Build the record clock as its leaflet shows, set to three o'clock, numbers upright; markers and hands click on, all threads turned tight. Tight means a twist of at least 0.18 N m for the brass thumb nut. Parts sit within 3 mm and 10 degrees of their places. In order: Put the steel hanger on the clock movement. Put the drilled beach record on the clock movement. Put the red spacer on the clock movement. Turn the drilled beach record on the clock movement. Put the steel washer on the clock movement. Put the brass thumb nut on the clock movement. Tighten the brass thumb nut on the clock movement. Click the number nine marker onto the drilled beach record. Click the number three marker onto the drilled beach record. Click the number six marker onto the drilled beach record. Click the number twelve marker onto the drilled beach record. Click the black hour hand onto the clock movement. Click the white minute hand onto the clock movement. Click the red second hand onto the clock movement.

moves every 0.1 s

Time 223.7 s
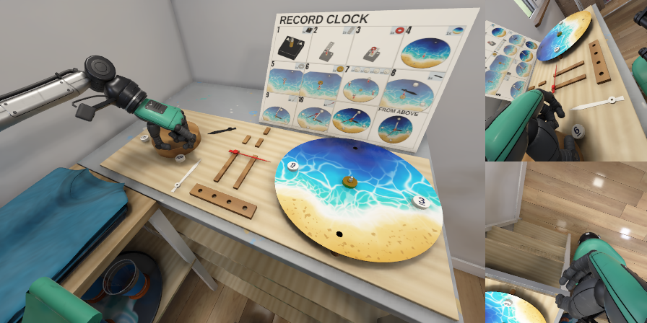C545 R600565248439541568528591470014t515532625i521562626m504562626r488561622l472564609e595548146 L449582345500600500400500509018t517477606i517430608m507457574r490460566l478461560e382534280 E523532

L498503500
hold
L500500500
L500500500500501500500
hold
L501503499500500500500
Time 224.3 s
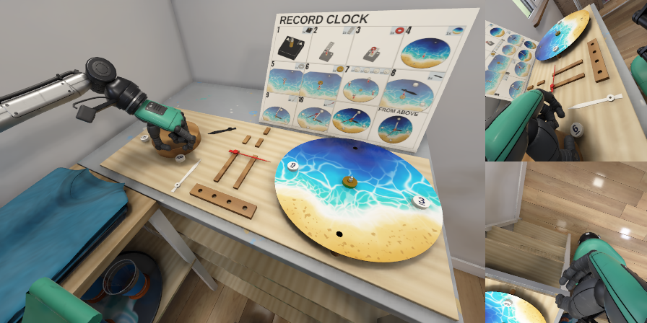C545 R600565248439541568528591470014t515532625i521562626m504562626r488561622l472564609e595548146 L448583345500600500400500510018t517477606i517430608m507457574r490460566l478461560e382534280 E523532

L501510498
L500514498
L500513499
L500511499
L500510499
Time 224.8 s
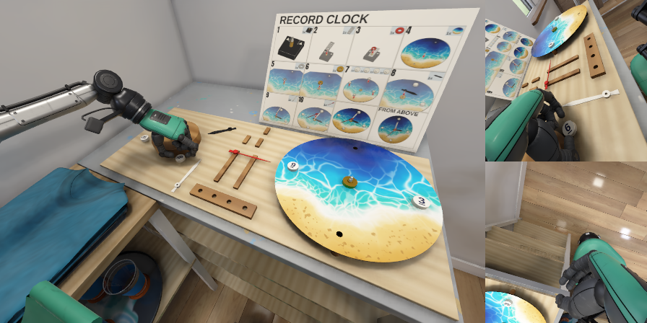C545 R600565248439541568528591470014t515532625i521562626m504562626r488561622l472564609e595548146 L449589345500600500400500509018t517477606i517430608m507457574r490460566l478461560e382535280 E523532

L500507500
L500503500
hold
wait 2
Lt500499500
Lt501495500i501505500
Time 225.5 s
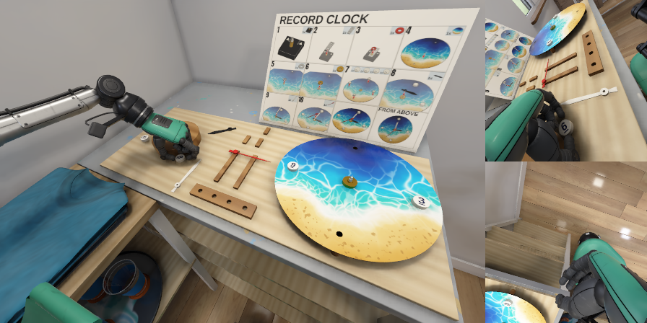C545 R600565248439541568528591470014t515532625i521562626m504562626r488561622l472564609e595548146 L449591345500600500400500509018t517476606i517430608m507457574r490460566l478461560e382535280 E523532

hold
Li500505500
Lt500498500i500505500
Lt499500500i500502500
Lt499501499i500501499m500500499l501500499
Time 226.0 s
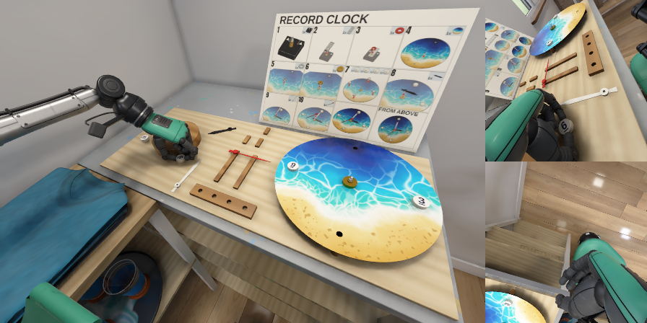C545 R600565248439541568528591470014t515532625i521562626m504562626r488561622l472564609e595548146 L449591345500600500400500509011t517472607i518436608m507457574r490460566l478461560e382535280 E523532

Lt500499498i501502498m500500497r500500498l501500497
Lr500500497
Lt501496499i501504499m500500497l501500497
Lm500500497r500500497l500500498
Lm500500497r500500497l500500498
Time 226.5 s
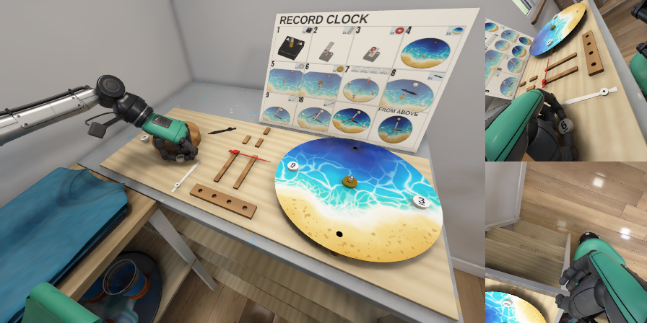C545 R600565248439541568528591470014t515532625i521562626m504562626r488561622l472564609e595548146 L449591345500600500400500509010t518472606i518436607m507456571r491460563l479461556e382535280 E523532

Li500504499m500500497r500500497l500500498
Lt500498499m500500497r500499498l500499498
L500493500m500500497
L500482500
L501472499m500499498r499499499l500499499
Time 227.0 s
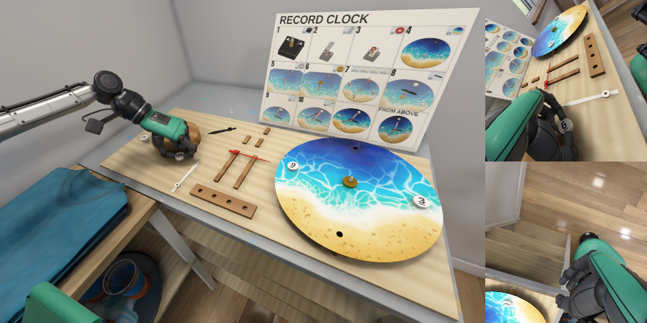C545 R600565248439541568528591470014t515532625i521562626m504562626r488561622l472564609e595548146 L449587345500600500400500509009t518471606i518436608m507456566r491460559l479460553e382535280 E523532

L502466498
L512469492500496500500
L527477482500490500500r500499499
L538486474500486500500
L543493470500484500500
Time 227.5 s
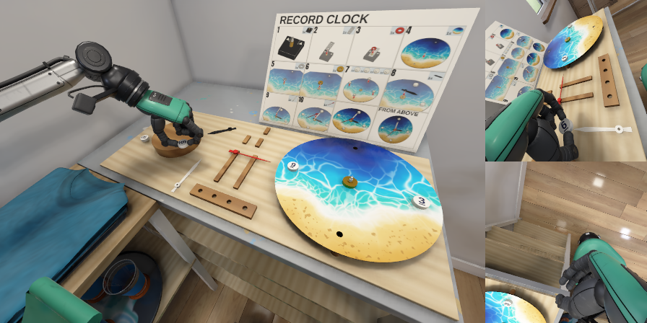C545 R600565248439541568528591470014t515532625i521562626m504562626r488561622l472564609e595548146 L459574338499600501400499496010t518471606i518436608m507455564r490458558l478459553e381533278 E523532

L545498468499484499500
L546500468499484499500
L546500468500483499500
L546499468500483499500
L546500467500483499500e517494527
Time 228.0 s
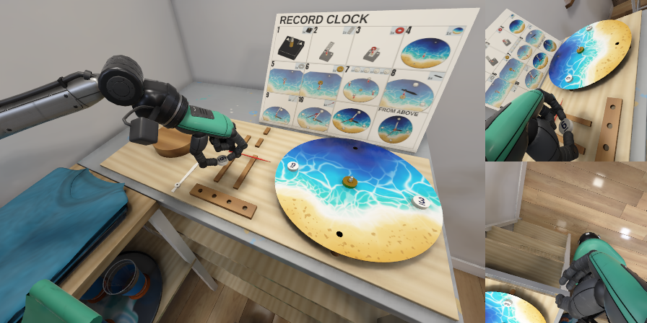C545 R600565248439541568528591470014t515532625i521562626m504562626r488561622l472564609e595548146 L484573320499600500406500466010t518471606i518436608m507455564r490458558l478459553e384533282 E523532

L546500468499483500500e524488534
L546499468500483500500
L547500468499483500500
L547500468499483499500
L546500468500483499500e568483540
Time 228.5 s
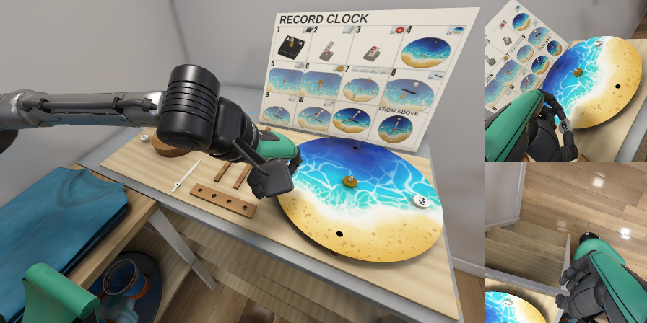C545 R600564248439541568528591470014t515532625i521562626m504562626r488561622l472564609e595548146 L509573303499600500422499438010t518471606i518436608m507455564r490458558l478459553e406526304 E523532

L544502468500483499500e576483532
L542505470500484500500e578486523
L535510475500487500500
L524515482500491499500
L514518489500494499500
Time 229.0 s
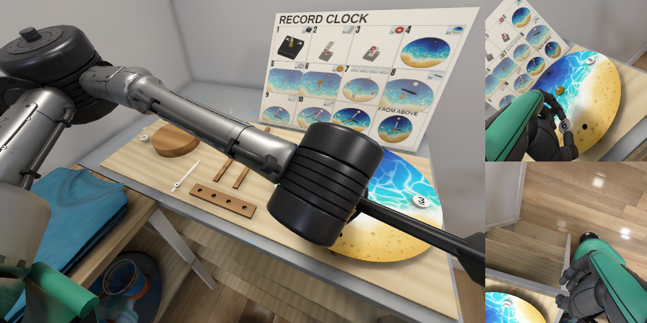C545 R600565248439541568528591470014t515532625i521562626m504562626r488561622l472564609e595548146 L529578289500600500440500420010t518471606i518436608m507455564r490458558l478459553e442522315 E523532

L508518493500497500500
L505513496500498500500
L502506498
Lt499499500i501505498
hold
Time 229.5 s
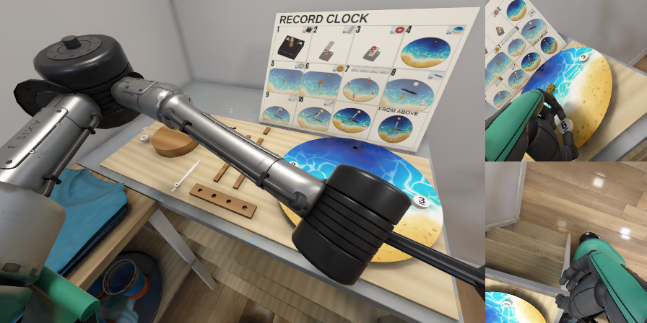C545 R600564248439541568528591470014t515532625i521562626m504562626r488561622l472564609e595548146 L532583287500600500443500418010t518471606i518436608m507455564r490458558l478459553e449524316 E523532

hold
L500501500
L499503501500501500500
L499505501
L499507500
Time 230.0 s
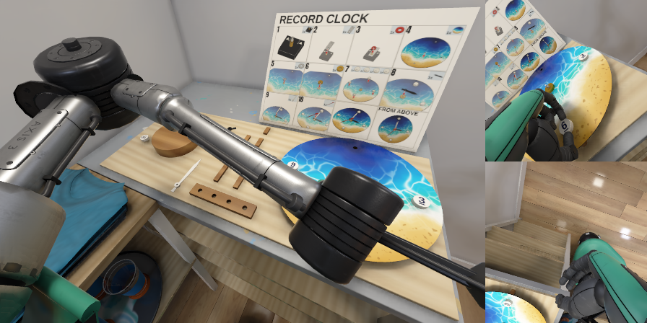C545 R600564248439541568528591470014t515532625i521562626m504562626r488561622l472564609e595548146 L532585287500600500443500418010t517471607i518436608m507455564r490458558l478459553e448525316 E523532

L499505500
L500502500
hold
hold
Lt500499499i500503498
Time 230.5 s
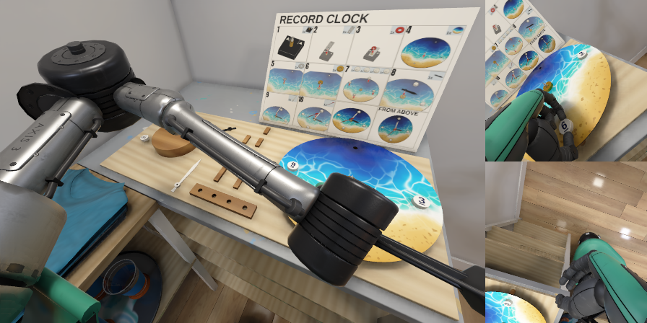C545 R600564248439541568528591470014t515532625i521562626m504562626r488561622l472564609e595548146 L532586287500600500443500418010t517471607i518436608m507455564r490458558l478459552e448526316 E523532

Lt500499500i500501500
Lt500501500i500499500
Lt500502500i500499500
Lt500503500i500498500
Lt500503500i500497500
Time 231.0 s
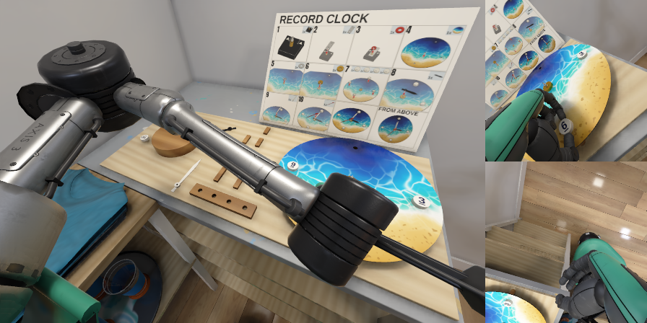C545 R600564248439541568528591470014t515532625i521562626m504562626r488561622l472564609e595548146 L531586287500600500443500418014t518474607i518434608m507455564r490458558l478459552e448526316 E523532

hold
Lm500501502r500500502l500500502
hold
Lt500499500m500500502r500501502
Ll500501500
L499497500
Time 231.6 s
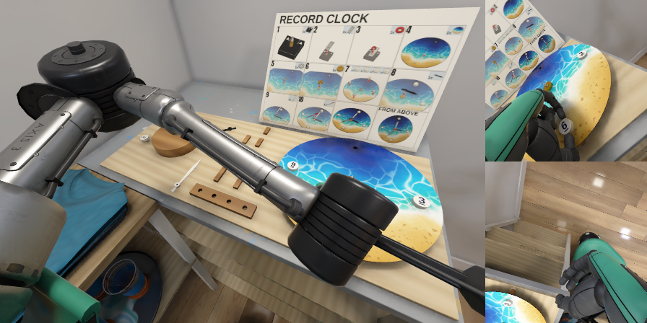C545 R600564248439541568528591470014t515532625i521562626m504562626r488561622l472564609e595548146 L531586287500600500443500418016t518475607i517432608m507456567r490459560l478460554e448526316 E523532

L499494500
L500493500m500501503r500500502l501500502
L500494500m500501505r500501503l501501503
L500496500m500500506
Lr500500502l500501503
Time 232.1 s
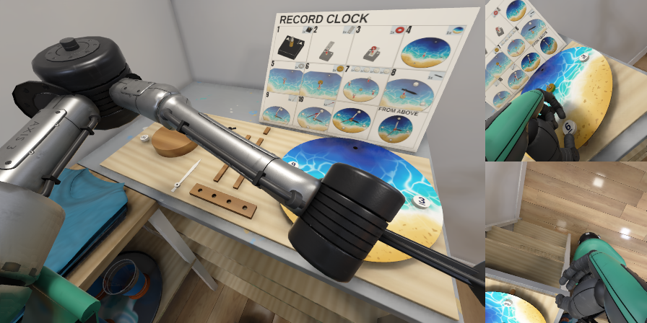C545 R600564248439541568528591470014t515532625i521562626m504562626r488561622l472564609e595548146 L531583287500600500443500418015t518474607i517432608m507457572r490460563l479461557e448525316 E523532

Lr500500502l500500502
Lm500500501r500500502
Lt500497500i500504500r500500502l500500501
Lt500495500i500505500
Li500505500
Li501505500
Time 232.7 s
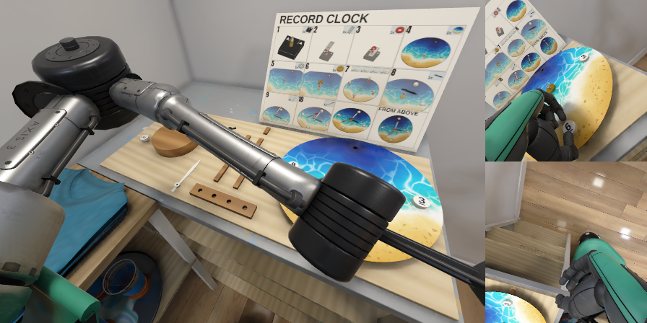C545 R600564248439541568528591470014t515532625i521562626m504562626r488561622l472564609e595548146 L531583287500600500443500418010t518471607i518436608m507456574r490460566l478461559e448525316 E523532

Li501505500
Lt500498500
Lt500497500
Lt500496500
Lt500500499i500501499
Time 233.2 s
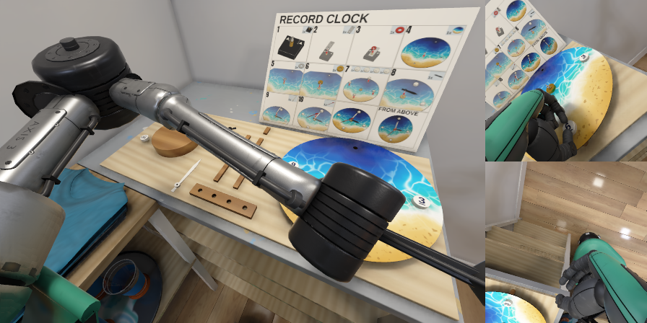C545 R600564248439541568528591470014t515532625i521562626m504562626r488561622l472564609e595548146 L531583287500600500443500418002t518466607i519441608m507456574r490460566l478461559e448525316 E523532

Lt500498498i500504498m500500499r500500499l501500499
Lt500499500i500501500m500500501r500500501l501500500
Lt500498499i500502499m499500500r500499500
Lt501495498i501504498m500500498r500499498l500499498
Lt500499500i500499500m500500501r499500500l500500501
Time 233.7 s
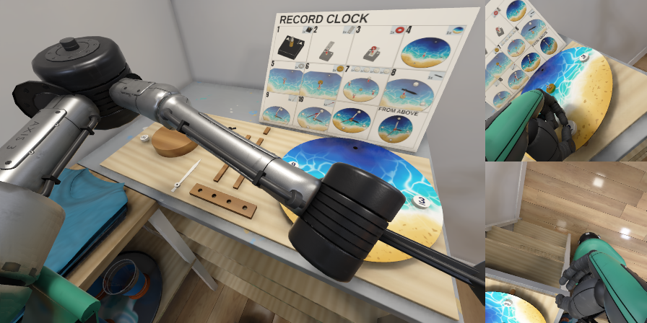C545 R600564248439541568528591470014t515532625i521562626m504562626r488561622l472564609e595548146 L531583287500600500443500418000t518462605i519445606m506456572r490459565l479461558e448525316 E523532

L500500500t500501501m500500501r500501501l500500501
L501503500i499497502
L501505500
L501506500e502500500
L500507500i500499501
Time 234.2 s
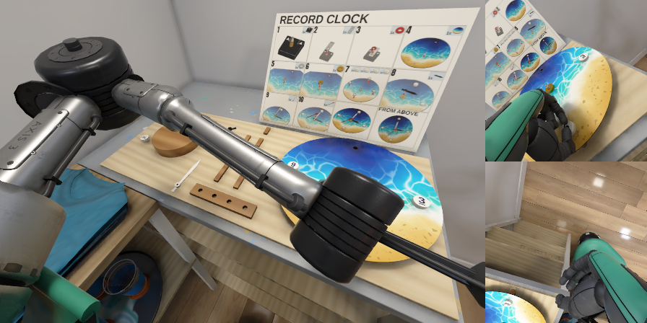C545 R600564248439541568528591470014t515532625i521562626m504562626r488561622l472564609e595548146 L532585288500600501443501418000t517464605i519443607m506457574r490460566l479461560e448525316 E523532

L500509500t500500501i500498501
L500511500
L499513500t500500502i499498502
L499514500i499498502
L500514500t501498501i500501501m500500499r500499499l500500499
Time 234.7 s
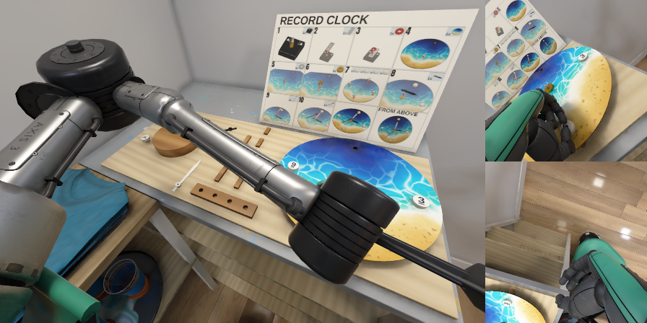C545 R600565248439541568528591470014t515532625i521562626m504562626r488561622l472564609e595548147 L532585288501600501443502418000t517464604i519442605m506456574r490460566l479461560e449526316 E523532

Lt501494500i500505500m500500497r500500497l500500497
Lt501491498i501508498l501500497
Lt502491498i501508498m500500497r500500497
L498510498i501505499m500500498l501500498
L498500498499501501500t501502503i500499503m500500499r500500499l500499500
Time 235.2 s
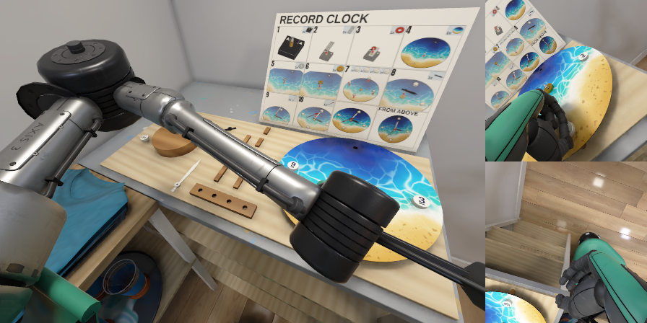C545 R600565248439541568528591470014t515532625i521562626m504562626r488561622l472564609e595548146 L532586288501600501443501418000t517458601i520446603m506456570r490460562l479461556e448526316 E523532

L498489498t500512504i498490504m500500502r500500502l500500502
L498476499500499501500t499516503i497484504l500500503e497487499
L494469503500495500500t499514503m500500502e494482497
L481475513500485500500t500509502m500500502r500500502l500500502e486486497
L468484522500474500500t500504501m500500502e480492498
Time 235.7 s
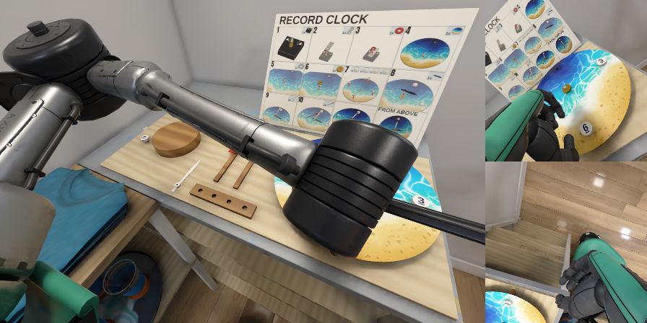C545 R600565248439541568528591470014t515532625i521562626m504562626r488561622l472564609e595548146 L526574291500600500456500410017t517476607i517430608m506457573r490460565l479461559e444520315 E523532

L460492528499468500500i500499500e477497497
L457498531499465501500e475497497
L456501531500464501500e477488493
L456501531500464502500e477477490
L456499531500464501500e477471485
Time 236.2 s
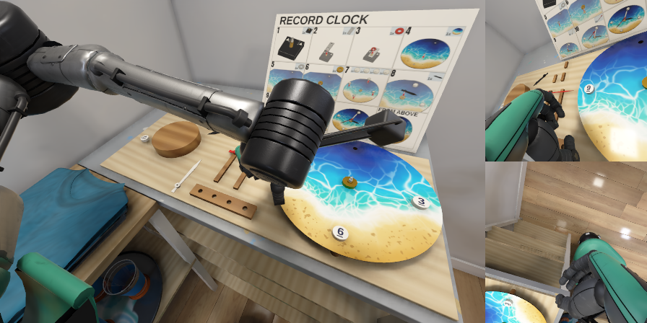C545 R600565248439541568528591470014t515532625i521562626m504562626r488561622l472564609e595548146 L505573306501600500513499401018t517476607i517429608m506456574r490460566l479461560e430515312 E523532

L456500531500464501500e478475485
L456500531500464501500e480482486
L456499531500463501500e480491489
L456500531500463501500e482497491
L456500532501464501500e483497491
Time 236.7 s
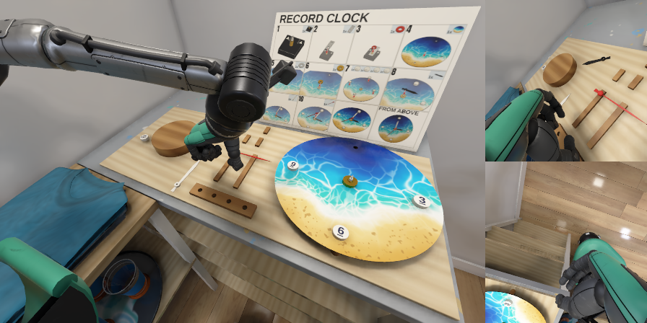C545 R600564248439541568528591470014t515532625i521562626m504562626r488561622l472564609e595548146 L482573322501600499573499431018t517476607i517429608m506456574r490460566l479461560e418506305 E523532

L455500532501464501500e483501492
L455500531500464501500
L456501531500464501500
L456500531500464501500
L456500531500464501500
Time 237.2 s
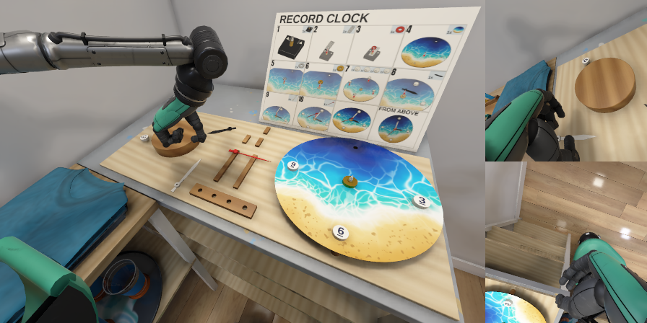C545 R600564248439541568528591470014t515532625i521562626m504562626r488561622l472564609e595548146 L456573341501600499600499499018t517476607i517429608m506456574r490460566l479461560e409510302 E523532

L456500530500464501500e496504499
L456500530500465501500e500500500
L457500530501465501500e503498501
L457500530501465501500e508498504
L457500530501465500500e513501509
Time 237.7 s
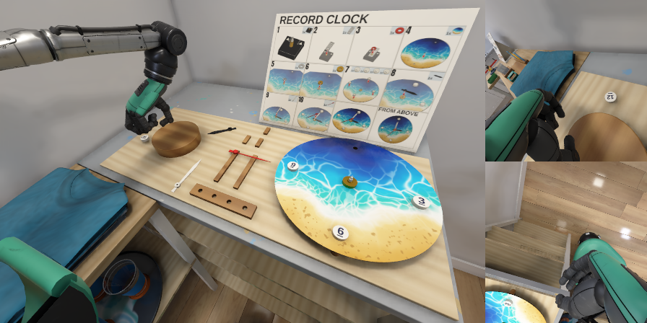C545 R600565248439541568528591470014t515532625i521562626m504562626r488561622l472564609e595548146 L434573356500600499582500557018t517476607i517429608m506456574r490460566l479461560e410512303 E523532

L459504528501467500500e515506511
L464508525501471500500e518510513
L474513519501479501500
L483517512501487501500
L490517508501492500500
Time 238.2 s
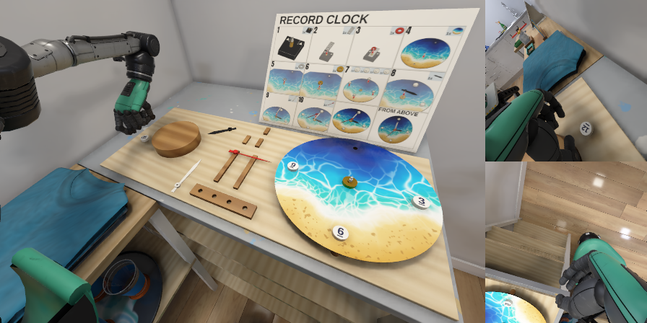C545 R600565248439541568528591470014t515532625i521562626m504562626r488561622l472564609e595548146 L417580368500600500546500589018t517476607i517429608m506456574r490460566l479461560e418518309 E523532

L493515505501494500500
L497509502
hold
hold
L499500500
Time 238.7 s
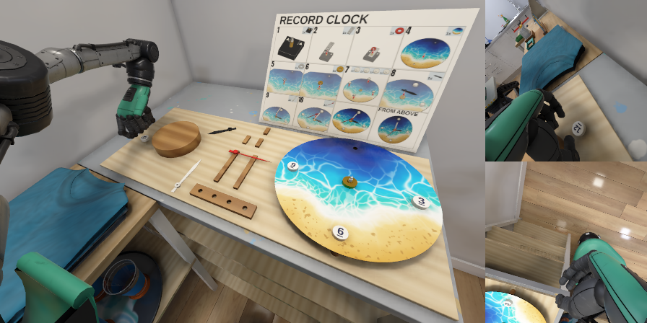C545 R600565248439541568528591470014t515532625i521562626m504562626r488561622l472564609e595548146 L416583369500600500542500591018t517476607i517429608m506456574r490460566l479461560e420521310 E523532

L497506501
L495512502e500511503
L496513502
L497512500
L499510500500500500500
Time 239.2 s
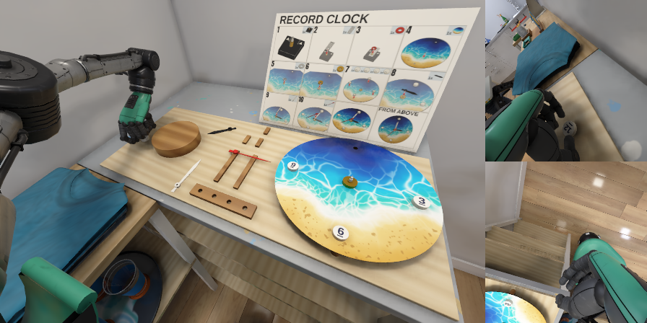C545 R600565248439541568528591470014t515532625i521562626m504562626r488561622l472564609e595548146 L414588369500600500543500591018t517476607i517429608m506456574r490460566l479461560e420525311 E523532

L499508500
L500505500
hold
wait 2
Lt501495500i501505500
hold
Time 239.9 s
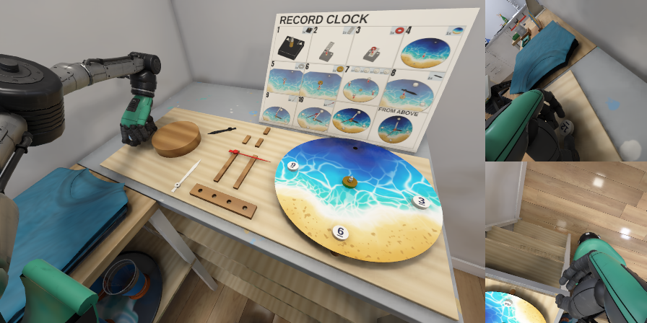C545 R600565248439541568528591470014t515532625i521562626m504562626r488561622l472564609e595548146 L414590370500600500542500591018t517476607i517430608m506456574r490460566l479461560e420526311 E523532

Lt500496500i500505500
Li500505500
Li500505500
Lt500501499i500501499
Lt500498498i500502498m500500497r500500498l500500497
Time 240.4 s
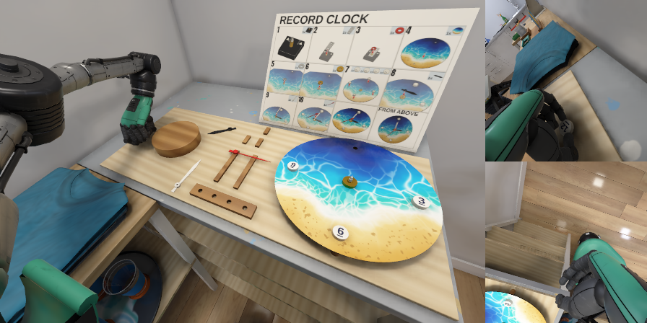C545 R600565248439541568528591470014t515532625i521562626m504562626r488561622l472564609e595548146 L414590370500600500542500591011t517473607i518437608m506457574r490460566l479461560e420526311 E523532

Lr500500497
Lt501496499i501504499m500500497
Lm500500497r500500497l501499498
Lm500500497r500500497l501499498
Lm500500497l500499498
